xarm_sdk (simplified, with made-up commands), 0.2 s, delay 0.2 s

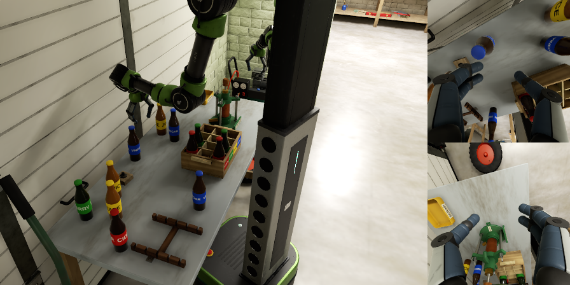R 446 -580 243, 0 0 -100, -97 -24 0, 68, tips 0 -43 145, 12 42 147, -12 42 147. L 508 221 229, -1 0 -100, -15 -99 0, 54, tips 0 36 146, 12 -35 147, -12 -35 147. Base. Camera -654 1040 1040, 54 -62 -56, -74 -67 2
right.set_servo_cartesian([446.3, -579.8, 242.9, 179.9, 0.0, -76.4])
right.set_gripper_position(458)
right.move_thumb(0.0, -42.9, 145.4)
right.move_index(11.5, 42.1, 146.9)
right.move_middle(-11.5, 42.1, 146.9)
left.set_servo_cartesian([507.9, 220.7, 229.5, 179.8, 0.4, -8.5])
left.set_gripper_position(364)
left.move_thumb(0.0, 36.2, 145.8)
left.move_index(11.5, -34.6, 146.7)
left.move_middle(-11.5, -35.1, 146.6)
base.move(0.0, 0.0, 0.0)

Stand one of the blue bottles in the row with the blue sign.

right.set_servo_cartesian([446.5, -579.4, 243.0, 179.9, 0.0, -76.4])
right.set_gripper_position(459)
right.move_thumb(0.0, -43.2, 145.4)
right.move_index(11.5, 42.5, 146.9)
right.move_middle(-11.5, 42.5, 146.9)
left.set_servo_cartesian([536.7, 261.5, 206.8, 179.9, 0.1, -5.7])
left.set_gripper_position(365)
left.move_thumb(0.0, 36.1, 145.9)
left.move_index(11.5, -35.0, 146.7)
left.move_middle(-11.5, -35.2, 146.6)
base.move(0.2, 0.0, 0.0)
